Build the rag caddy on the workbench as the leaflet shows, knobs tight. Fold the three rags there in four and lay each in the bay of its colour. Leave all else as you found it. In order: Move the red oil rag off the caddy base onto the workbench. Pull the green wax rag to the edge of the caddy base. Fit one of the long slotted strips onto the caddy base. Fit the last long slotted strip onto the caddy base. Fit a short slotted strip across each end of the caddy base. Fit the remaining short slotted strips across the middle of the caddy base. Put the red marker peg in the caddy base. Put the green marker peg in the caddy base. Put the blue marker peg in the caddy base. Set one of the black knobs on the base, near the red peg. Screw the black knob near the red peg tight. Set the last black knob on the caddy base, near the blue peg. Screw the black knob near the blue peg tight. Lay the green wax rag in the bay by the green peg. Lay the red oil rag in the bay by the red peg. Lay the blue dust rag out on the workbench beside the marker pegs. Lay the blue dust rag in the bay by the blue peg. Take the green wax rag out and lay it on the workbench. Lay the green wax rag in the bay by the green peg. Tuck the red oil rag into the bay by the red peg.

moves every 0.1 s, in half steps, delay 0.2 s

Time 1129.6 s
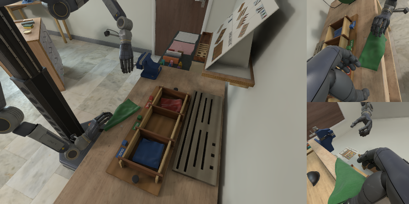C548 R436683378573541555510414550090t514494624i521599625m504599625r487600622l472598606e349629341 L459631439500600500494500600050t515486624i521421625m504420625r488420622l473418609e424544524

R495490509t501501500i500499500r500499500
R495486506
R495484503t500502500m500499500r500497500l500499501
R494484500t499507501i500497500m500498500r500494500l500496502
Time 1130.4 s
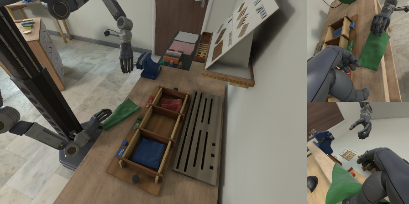C548 R435678380572540557510413549085t516497624i521597626m504597625r487594621l472594607e343629341 L459631439500600500494500600050t515486624i521421625m504420625r488420622l473418609e424544524

R499492499503498500500t499510501i500495500m500497500
Rt499515501i500493501m500496500r500498500
Rt498496499i500502500m500501500r500504500l500504498
R497498500t497489498m500502500
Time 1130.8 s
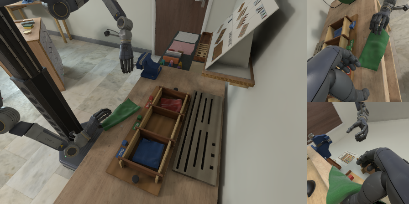C548 R435676380571538559508412547070t517507626i521591626m504594625r488591621l472593608e344629340 L459631439500600500494500600050t515486624i521421625m504420625r488420622l473418609e424544524

Rt497487498i500505499l500502499
Rt497491498l500501500
hold
hold
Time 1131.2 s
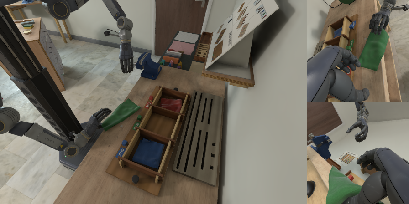C548 R435676380571538559508412547084t516497624i521595625m504595625r487596622l472596606e344629340 L459631439500600500494500600050t515486624i521421625m504420625r488420622l473418609e424544524

hold
R499502499t497499500
R497504497t497500500
R497506497499502499500t497501500
R499508499t497501500
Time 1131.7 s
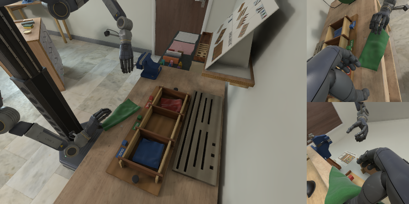C548 R435677380571538559508412547086t516495624i521595625m504595625r487596621l472597606e345629340 L459631439500600500494500600050t515486624i521421625m504420625r488420622l473418609e424544524

R499510499497502500500t497501500
R498510496497502500500
R498510496
R498510496499502499500
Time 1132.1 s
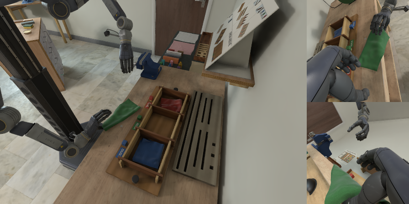C548 R435679379572539558509412548083t516497624i521595625m504595625r487596621l472597606e345629341 L459631439500600500494500600050t515486624i521421625m504420625r488420622l473418609e424544524

R498508496t498500500
R497508495
R497502495
R497496495
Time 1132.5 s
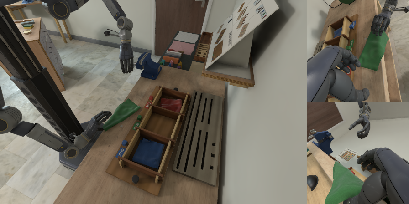C548 R435681378573539556510413548082t515499624i521595625m504595625r487596621l472597606e347629341 L459631439500600500494500600050t515486624i521421625m504420625r488420622l473418609e424544524

R497492495
R496488496t498500500
R496486499
R496488499
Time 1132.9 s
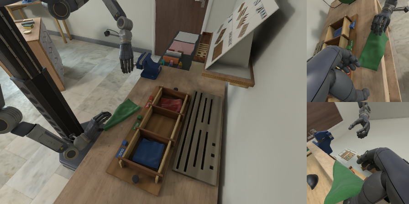C548 R435681377573539556510413548083t515498624i521595625m504595625r487596621l472597606e345629341 L459631439500600500494500600050t515486624i521421625m504420625r488420622l473418609e424544524

R497490497
R499492499t498503500
R499494499t497504500
Rt496506501
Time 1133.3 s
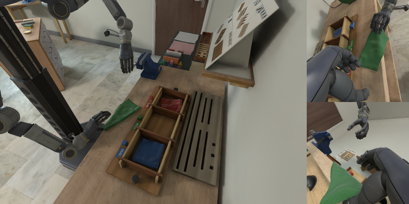C548 R434679377573539556510413548086t516494624i521595625m504595625r487596621l472597606e343629341 L459631439500600500494500600050t515486624i521421625m504420625r488420622l473418609e424544524

Rt496507501
Rt496508501
Rt495505500
Rt495504500
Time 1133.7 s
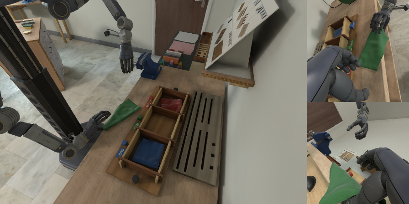C548 R434678377573539556509413548083t516498625i521595625m504595625r487596621l472597606e343629341 L459631439500600500494500600050t515486624i521421625m504420625r488420622l473418609e424544524

hold
hold
R499496499500500500500t497502500r500498500l500498501
R499492499501500501500t498502500i500497500m500497500
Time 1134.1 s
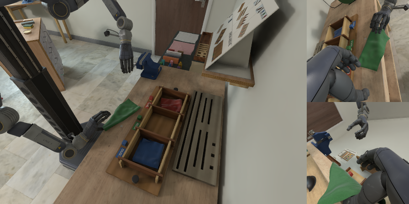C548 R434678377573539556510413548081t516500625i521595625m504595625r487596621l472597606e343629341 L459631439500600500494500600050t515486624i521421625m504420625r488420622l473418609e424544523

R497492500504500501500t499505500m500499500r500495500l500496502
R496492499506500502500t499511501i500494501m500497500r500495500l500496501
R496492499504500504500t500518500i500491501m500495500r500495500l500496501
R496492499504500504500t500514500m500495500l500497501
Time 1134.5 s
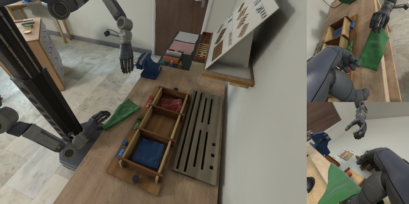C548 R434677376572539557512412546072t515505625i521592626m504593625r488591621l472592608e342629341 L459631439500600500494500600050t515486624i521421625m504420625r488420622l473418609e424544524

R494492498507500504500t501513498i500492499m500494499r500496500l500497501
R494494498507500504500t499489499i500502499m500498500r500499500l500500501
R494494498507500504500r500501500
R496494499506500502500t499490500i500502500m500498500r500499500l500499500
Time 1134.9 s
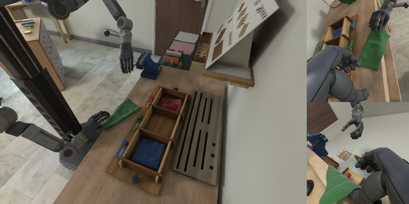C548 R434676376571539559515410541052t516518624i521583626m504587625r488587621l472589609e340629341 L459631439500600500494500600050t515486624i521421625m504420625r488420622l473418609e424544524

R497494497506502502500i500499500m500498500r500499500l500501500
R497494497506502505500t500502500i500498500m500497500r500497500l500499499
R496494499506500505500t501506500i500498500m500499500r500494500l500496499
R496496499504500504500t500503500i500497500m500497500r500497500l500501499
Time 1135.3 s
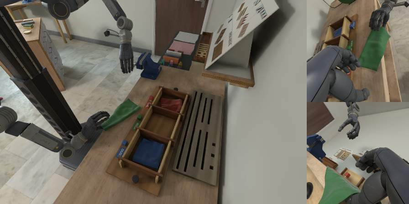C548 R433675376570538560518409537062t515508624i521585625m504585625r488586621l473587610e339630341 L459631439500600500494500600050t515486624i521421625m504420625r488420622l473418609e424544524

R494496498506502502500t500506500i500497500m500498500r500495500l499496499
R494496498507502504500t500501500i500497500m500497500r500499500l499500499
R497496497506502505500t500504500m500499500r500496500l500495500
R499496499504500504500t501509500i500495500m500497500r500496500l500496500
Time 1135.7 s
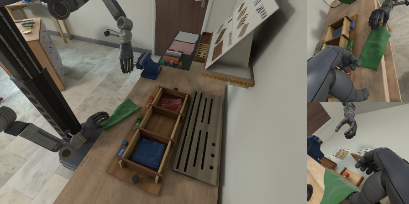C548 R433674375570537561521408533053t515514624i521581625m504582625r488580622l472582609e338630342 L459631439500600500494500600050t515486624i521421625m504420625r488420622l473418609e424544524

R496496499504500504500t500502500i500499500m500499500r500496500
R496496499506502505500t500507499i500495499m500497499r500496500l500497500
R496496499506502505500t499500500i500499500m500499500r500498500
R496498499504500504500t500498500i500499500m500496500r500501500l500501500
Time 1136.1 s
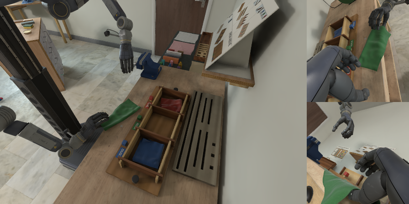C548 R432673375569538562525407529045t515519624i521578625m504580625r488576622l472578609e337630343 L459631439500600500494500600050t515486624i521421625m504420625r488420622l473418609e424544524

R496498499504500504500
Ri500499500
hold
hold
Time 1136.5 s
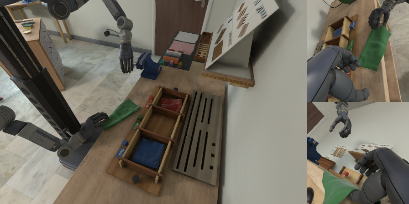C548 R432673375568538563527407526044t515518624i521577625m504576625r488577622l472579609e336630343 L459631439500600500494500600050t515486624i521421625m504420625r488420622l473418609e424544524

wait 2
R496498499499500499500t500503500i500499500r500495500l500494500
R496500499497500497500t500507500i500496500m500499500
R497500500496498496500t500502500i500499500m499500500r500496500
R496500502494498495500t500507499i500496500m500497500r500497500l500498500
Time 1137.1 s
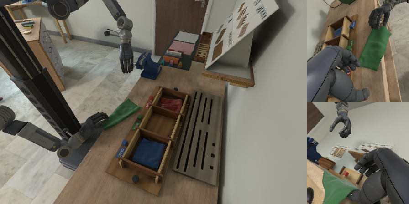C548 R432673375568538563527407527040t515520624i521575625m504576625r488573622l472574609e336630343 L459631439500600500494500600050t515486624i521421625m504420625r488420622l473418609e424544524

R494502500494498495500t500499500i501500500m500501500r500499500
R494502500494498495500t500505499i500497499m500499500r500498500l500499500
R496502499494498495500t500500501i500498500m500497500r499500500
R496500502494498495500t500502500i500496500m500496500r500498500l500498500
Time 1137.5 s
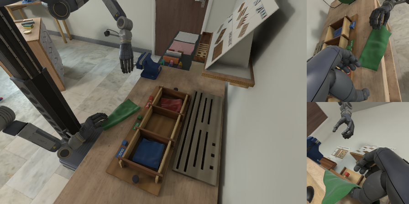C548 R431674375568538562523408532035t515523624i521572625m504575625r488570622l472572609e337630342 L459631439500600500494500600050t515486624i521421625m504420625r488420622l473418609e424544524

R496500502494498495500t500501501m500496501
R494500500495498493500t500503500i500496500m500496500r500497500l501497500
R496500499495498493500m500495500r500498500
R496502499494498495500t500504499i500499500m500499499r500496500l500496500
